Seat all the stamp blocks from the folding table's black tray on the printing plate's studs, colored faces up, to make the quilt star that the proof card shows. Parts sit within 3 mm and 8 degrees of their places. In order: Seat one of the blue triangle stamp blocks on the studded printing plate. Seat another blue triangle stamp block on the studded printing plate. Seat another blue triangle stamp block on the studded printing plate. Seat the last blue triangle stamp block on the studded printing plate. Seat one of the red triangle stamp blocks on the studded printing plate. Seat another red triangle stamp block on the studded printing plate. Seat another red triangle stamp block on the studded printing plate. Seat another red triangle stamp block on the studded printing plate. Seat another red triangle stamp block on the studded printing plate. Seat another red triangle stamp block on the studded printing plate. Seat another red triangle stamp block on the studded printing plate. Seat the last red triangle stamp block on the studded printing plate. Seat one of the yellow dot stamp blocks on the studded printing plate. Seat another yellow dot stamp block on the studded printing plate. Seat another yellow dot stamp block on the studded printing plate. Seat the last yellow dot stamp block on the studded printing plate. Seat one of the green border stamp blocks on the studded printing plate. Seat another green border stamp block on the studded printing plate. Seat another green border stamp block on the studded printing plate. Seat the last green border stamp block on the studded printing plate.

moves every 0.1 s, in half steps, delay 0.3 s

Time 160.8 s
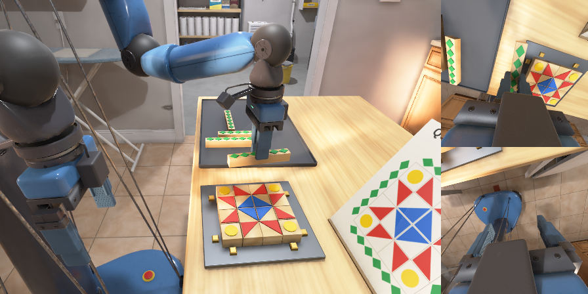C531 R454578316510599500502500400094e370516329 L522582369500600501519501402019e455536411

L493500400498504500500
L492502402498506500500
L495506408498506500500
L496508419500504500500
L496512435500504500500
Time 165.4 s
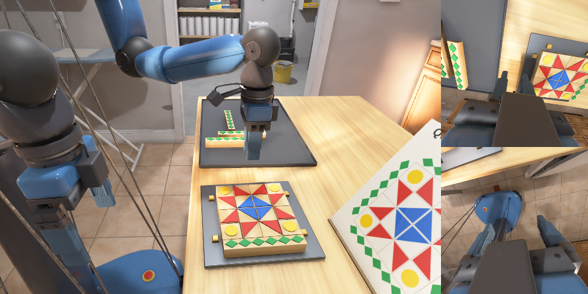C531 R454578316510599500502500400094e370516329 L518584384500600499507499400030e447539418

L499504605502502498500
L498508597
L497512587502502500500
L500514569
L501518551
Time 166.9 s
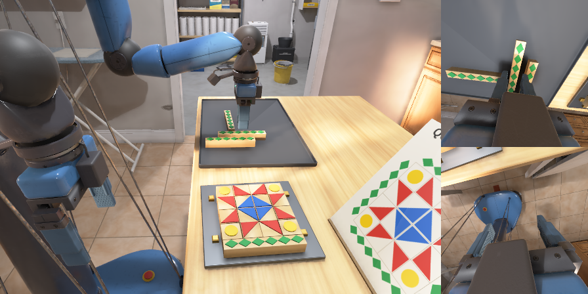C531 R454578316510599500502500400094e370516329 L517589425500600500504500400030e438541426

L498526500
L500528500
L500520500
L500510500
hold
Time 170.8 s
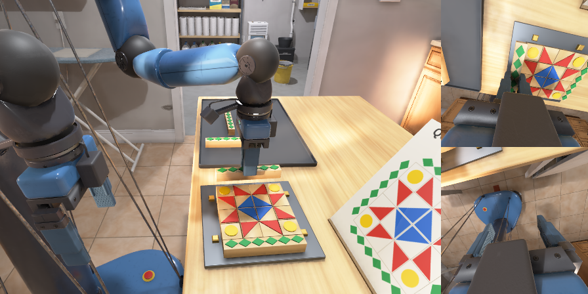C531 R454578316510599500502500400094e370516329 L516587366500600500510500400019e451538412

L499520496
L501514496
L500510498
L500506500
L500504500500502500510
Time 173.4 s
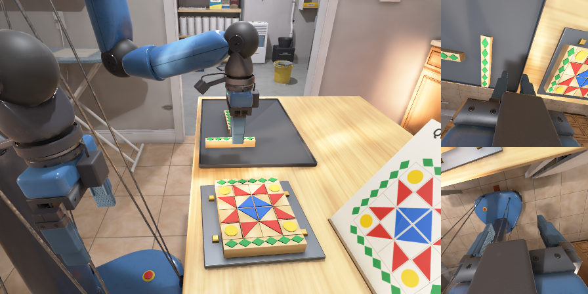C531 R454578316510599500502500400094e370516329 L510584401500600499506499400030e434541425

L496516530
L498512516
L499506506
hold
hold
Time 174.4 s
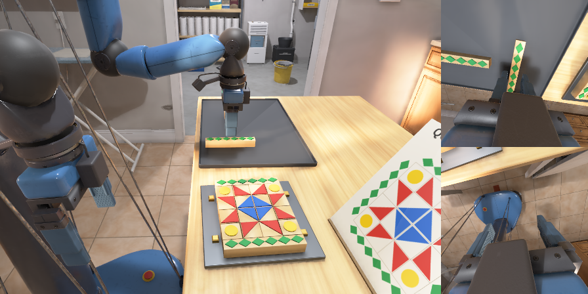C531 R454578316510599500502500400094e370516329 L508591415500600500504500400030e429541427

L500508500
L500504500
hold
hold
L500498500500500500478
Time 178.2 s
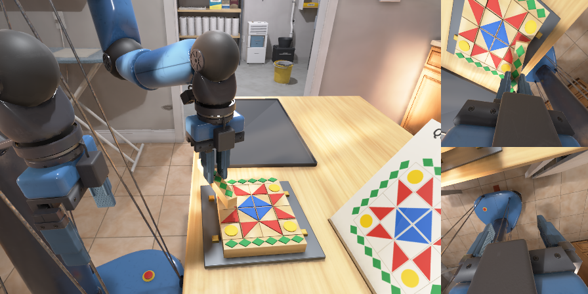C531 R454578316510599500502500400094e369516329 L497583351500600500408500462019e445538410

L497510481498528500500
L498508490500520500500
L499504496500510500500
hold
hold
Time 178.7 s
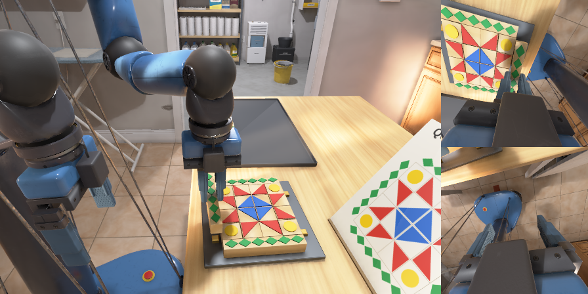C531 R454578316510599500502500400094e370516329 L496586343500600500401500489019e446537406

L500512500500502500500
L502524500
L504526501
L504520501
L502514500
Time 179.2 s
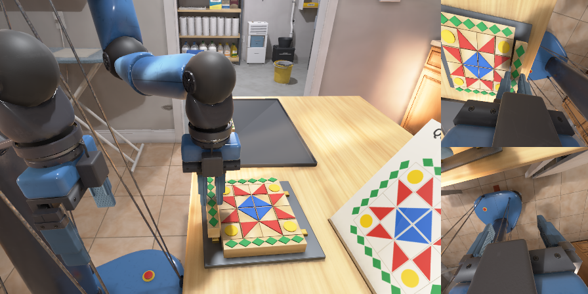C531 R454578316510599500502500400094e370516329 L496589343500600500400500492019e446537406

L502510500
L500508500
L500504500500500500510
L500502498500500500508
hold
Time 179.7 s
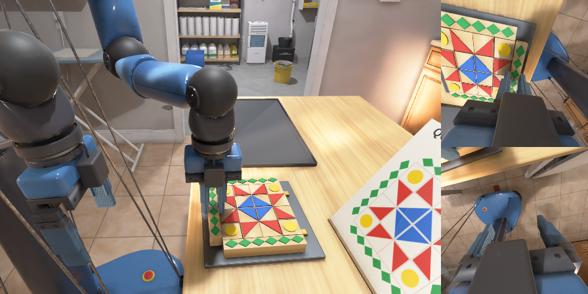C531 R454578316510599500502500400094e370516329 L497593343500600500400500491019e447537406

hold
hold
hold
hold
hold
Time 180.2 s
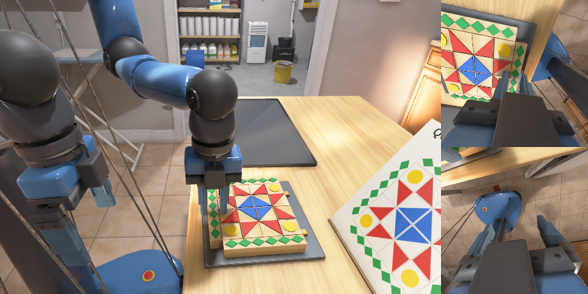C531 R454578316510599500502500400094e370516329 L497594343500600500400500491027e447537405

L500486502
L499472504
L501464518
L504462539500500500503
L507470564
L510480584
L511492601
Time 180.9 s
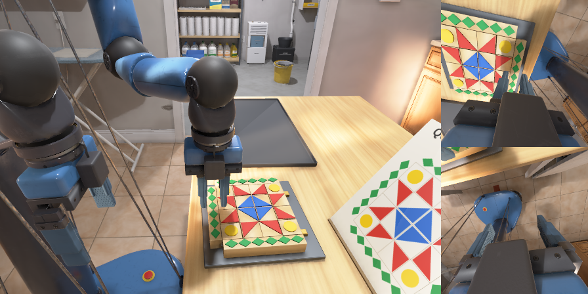C531 R454578316510599500502500400094e370516329 L497587346500600500400500492027e445538408

L512498609
L512500611
L512502611
L512502609502502500500
L512500609
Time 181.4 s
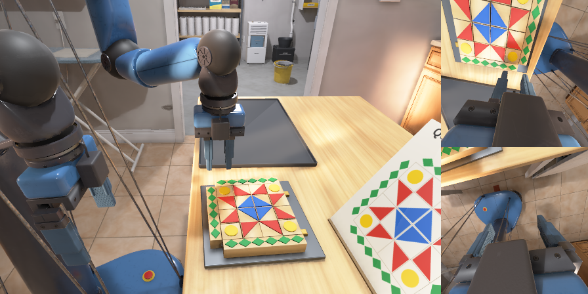C531 R454578316510599500502500400094e370516329 L500584372500600499400500492030e437541421

L514500611
L514502611
L514502611
L514500611
L514500611
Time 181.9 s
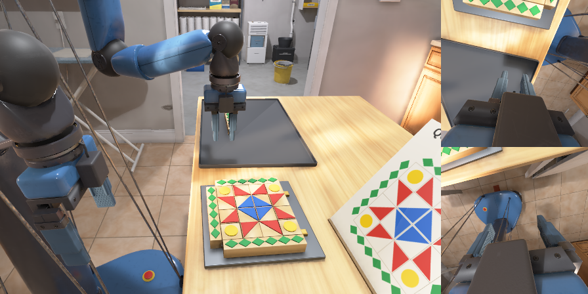C531 R454578316510599500502500400094e370516329 L503584402500600499400500492030e428541427

L514502609
L513508601
L511512591
L510516572
L508518554
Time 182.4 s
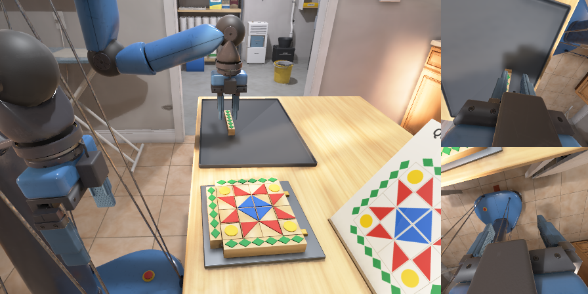C531 R454578316510599500502500400094e370516329 L506584432500600499400500492030e429541426

L505516535
L503512521
hold
hold
hold
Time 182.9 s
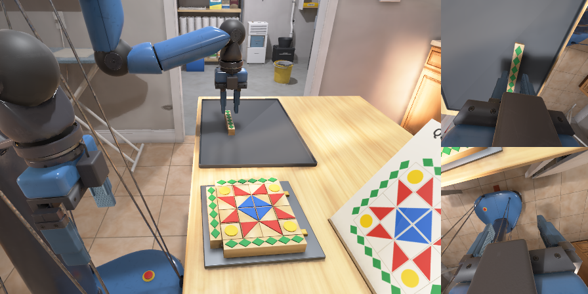C531 R454578316510599500502500400094e370516329 L508588448500600500400500492030e432541427

L500500500
L500502500
L500512500
L498522500
L498526500
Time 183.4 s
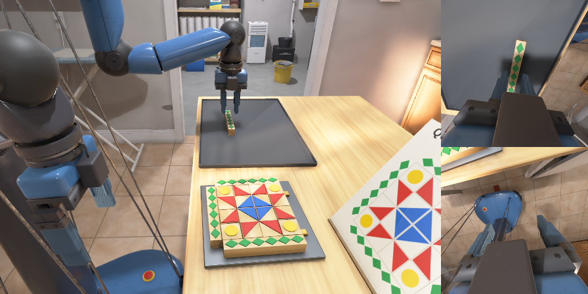C531 R454578316510599500502500400094e370516329 L508589448500600500400500492030e432541427

L500528500
L500520500
L500510500
hold
hold
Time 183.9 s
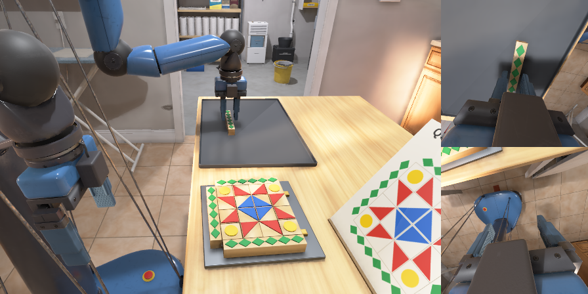C531 R454578316510599500502500400094e370516329 L508596448500600500400500492030e431541427

L500500500500502500478
hold
L500500500500500500500
hold
hold
hold
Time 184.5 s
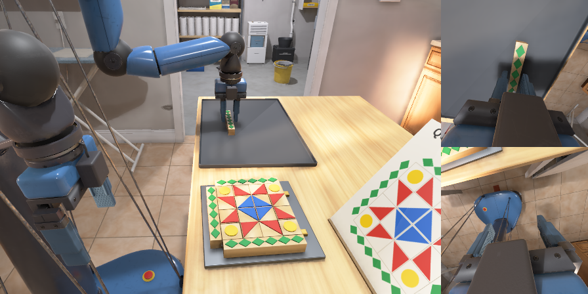C531 R454578316510599500502500400094e370516329 L508596448500600500400500493020e431541427

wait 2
L500486500
L500472498
L501458496
L504450488
L511454463
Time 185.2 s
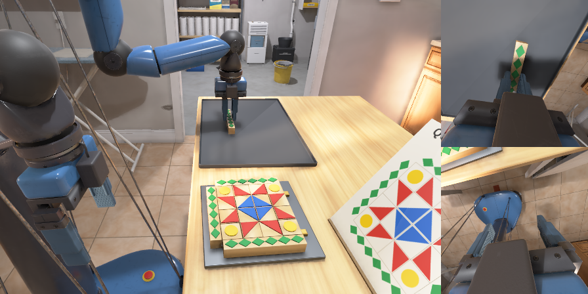C531 R454578316510599500502500400094e370516329 L508593448500600500400500493019e431541427

L520464436
L525478415
L528490403
L531498401
L531500401498498500500
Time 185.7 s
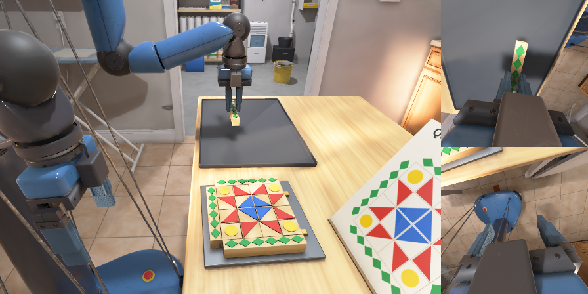C531 R454578316510599500502500400094e369516329 L512583435500600501400500493019e434541427

L529500401
L529500399
L529500399
L531500399
L531500401
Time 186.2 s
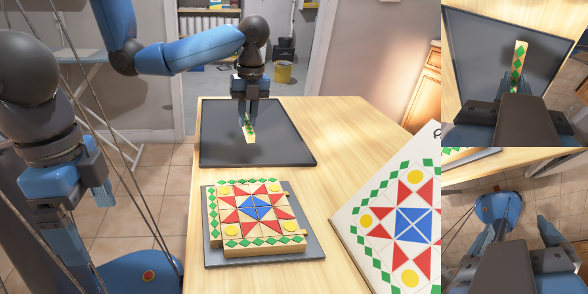C531 R454578316510599500502500400094e370516329 L520582408500600501400500492019e444540424

L531500401
L531500401
L531500399
L529500401
L528500403498498500500
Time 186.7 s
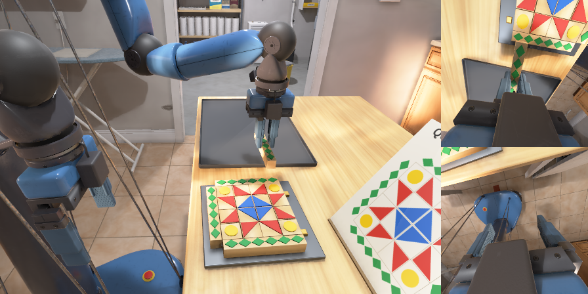C531 R454578316510599500502500400094e369516329 L528582383500600501400500492019e454537416

L528504409
L524508421
L519514438
L515516454
L508514471
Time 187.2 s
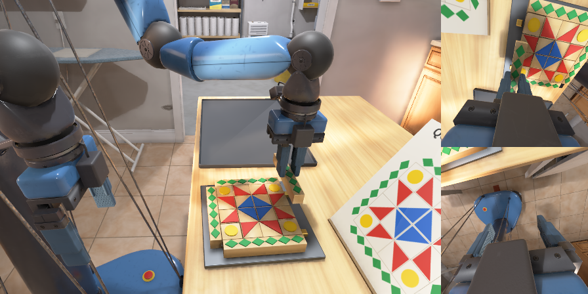C531 R454578316510599500502500400094e369516329 L536584355500600500400500491019e470527399

L504510484
L503504492
hold
hold
hold
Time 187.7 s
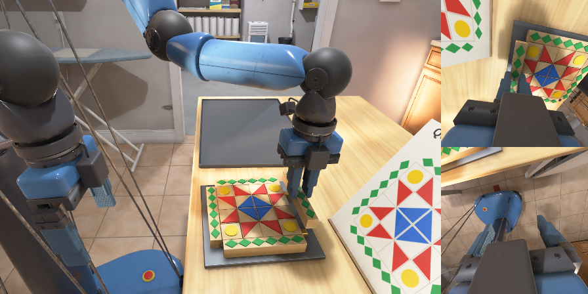C531 R454578316510599500502500400094e369516329 L539587347500600500400500491019e474523394

L500512502
L500522502
L498524502
L496520499
L496516499
L498510500
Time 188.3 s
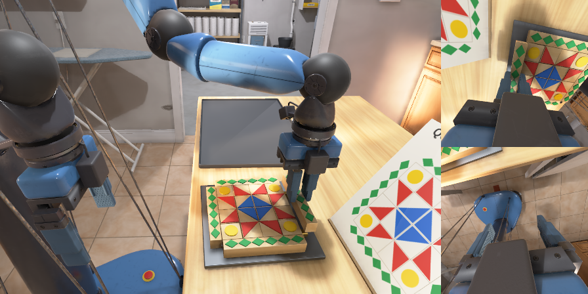C531 R454578316510599500502500400094e370516329 L539590348500600500400500491019e474523394

hold
L500502500500500500510
L500502500500500500508
hold
hold
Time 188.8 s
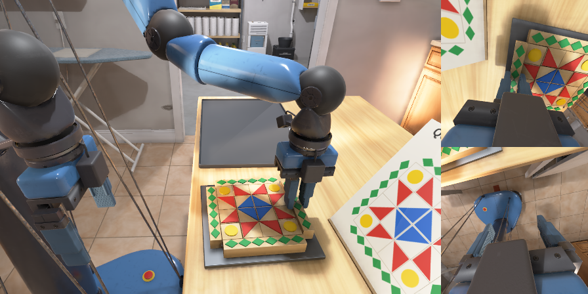C531 R454578316510599500502500400094e370516329 L538593347500600500400500491019e474523394

L500498500
hold
hold
hold
L500486500
L500472502
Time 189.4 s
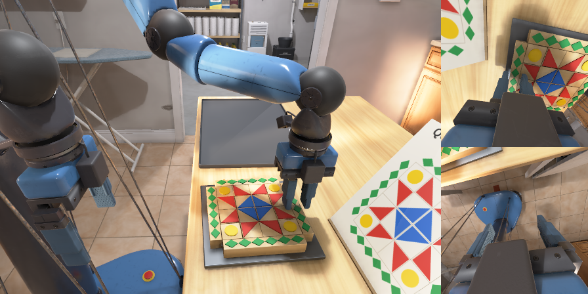C531 R454578316510599500502500400094e370516329 L538594347500600500400500491027e474523394

L501458510
L500452524502500500540
L503458551502500500540
L504470580500500500540
L503484600500500502540
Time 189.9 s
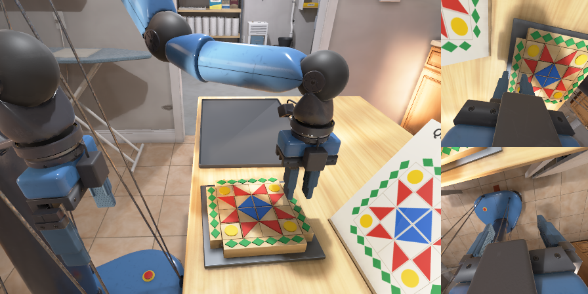C531 R454578316510599500502500400094e370516329 L538585350500600500400500491027e473524396

L504494608500500502540
L506500612500500500540
L504502610502500500537
L503502600
L505500590
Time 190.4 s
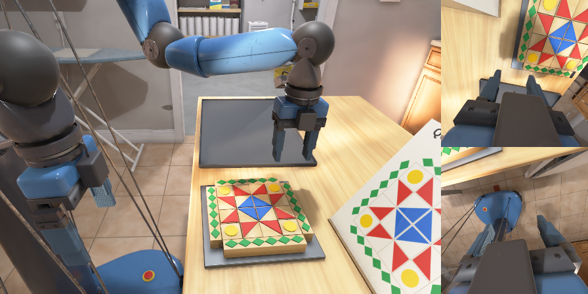C531 R454578316510599500502500400094e370516329 L539581376500600499400500491069e467531409

L505500574
L502500557
L501500536
L501500522
L501500510
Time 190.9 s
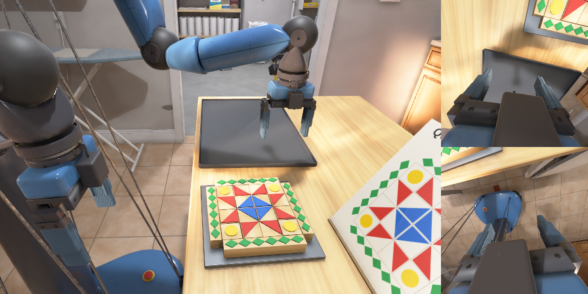C531 R454578316510599500502500400094e370516329 L540581399500600500400500491093e464534418

hold
hold
hold
hold
hold
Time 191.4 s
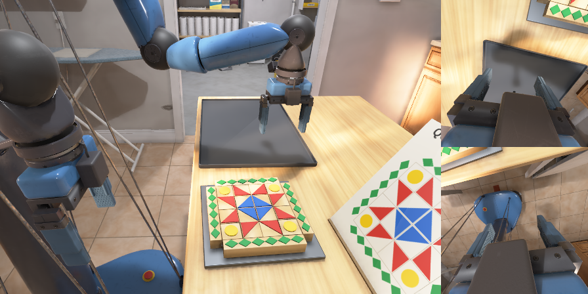C531 R454578316510599500502500400094e370516329 L540581402500600500400500491093e463534419

hold
L500498500
hold
hold
hold
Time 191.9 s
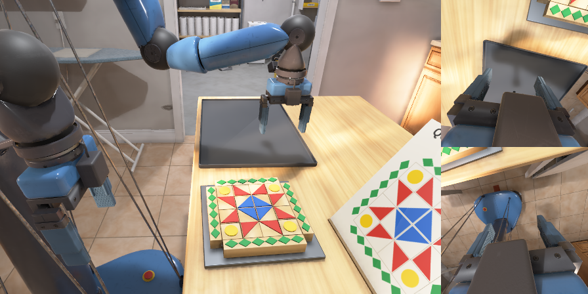C531 R454578316510599500502500400094e370516329 L540581402500600500400500491093e463534419

done
